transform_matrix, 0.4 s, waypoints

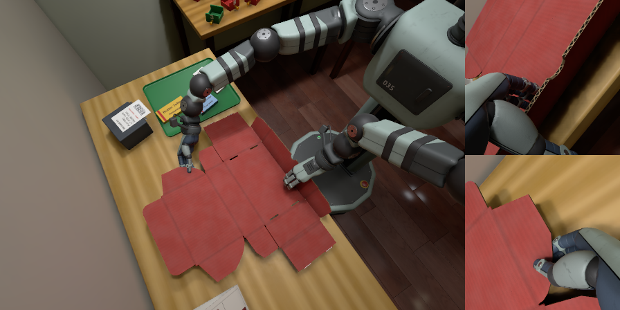R 710 -213 54, 23 96 -18, 58 -28 -77, 0, tips 15 52 99, 16 62 105, 3 56 104, -10 52 101. L 435 -5 24, -4 1 -100, -98 21 4, 77, tips 12 5 104, 18 -85 105, 3 -84 105, -11 -84 102. Base. Camera 731 77 759, -20 -33 -92, -82 57 -3
right matrix: 0.785 0.576 0.228 0.710 -0.074 -0.278 0.958 -0.213 0.615 -0.768 -0.175 0.054; gripper: 0.000; thumb: 0.015 0.052 0.099; index: 0.016 0.062 0.105; middle: 0.003 0.056 0.104; ring: -0.010 0.052 0.101
left matrix: -0.206 -0.978 -0.043 0.435 -0.979 0.205 0.012 -0.005 -0.002 0.045 -0.999 0.024; gripper: 0.077; thumb: 0.012 0.005 0.104; index: 0.018 -0.085 0.105; middle: 0.003 -0.084 0.105; ring: -0.011 -0.084 0.102
base: 0.000 0.000 0.000

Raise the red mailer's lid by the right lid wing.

right matrix: 0.788 0.574 0.223 0.705 -0.072 -0.274 0.959 -0.213 0.611 -0.772 -0.175 0.052; thumb: 0.017 0.071 0.084; index: 0.017 0.041 0.098; middle: 0.004 0.046 0.100; ring: -0.010 0.054 0.102
left matrix: -0.207 -0.978 -0.042 0.433 -0.978 0.206 0.012 -0.004 -0.003 0.044 -0.999 0.010; gripper: 0.081; thumb: 0.013 0.010 0.103; index: 0.018 -0.089 0.104; middle: 0.003 -0.090 0.105; ring: -0.011 -0.090 0.102
base: 0.000 -0.001 -0.001
